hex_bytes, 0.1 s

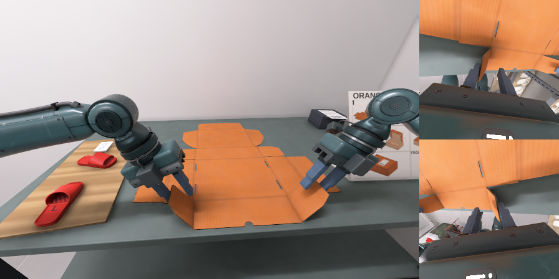R 251 282 270, -40 91 -5, 91 41 6, 40. L -70 283 248, 41 91 2, 91 -41 6, 40. Base. Head 1 30. Camera 358, 0 50 87, 100 0 0

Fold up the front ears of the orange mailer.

805747835800800800A338018B8834800800800A31800800800800800
